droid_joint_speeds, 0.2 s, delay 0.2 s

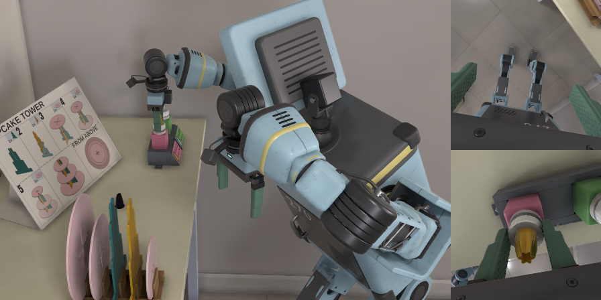R joints -54 58 99 102 89 -106 15, 179 -681 131, 0 0 -100, -59 -81 0, 38. L joints 154 20 -81 100 -52 103 -93, 363 48 345, 0 0 -100, 0 -100 0, 110. Torso joints 391. Base. Camera 969 937 1096, -47 -72 -51, -84 54 0

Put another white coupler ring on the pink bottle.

[-0.09, -0.01, 0.05, 0.02, 0.01, 0.03, 1.99, 0.68, 0.02, 0.00, 0.01, -0.01, 0.01, 0.01, 0.00, 0.00, -0.007, 0.000, 0.000, 0.00]
